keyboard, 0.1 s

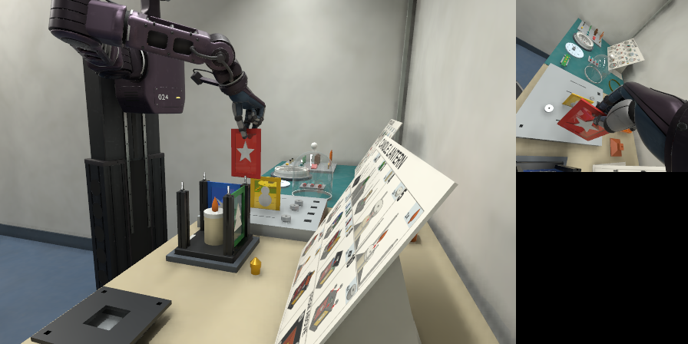R -28 68 792, 3 100 0, 63 -2 78, 0, tips 12 35 104, 21 43 105, 5 45 105, -8 33 51, -18 33 45. Base. Camera 287, 0 20 98, 100 -2 0

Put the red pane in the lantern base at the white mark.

> a11 r6 s11 e7 l1 ring 0 0 -1
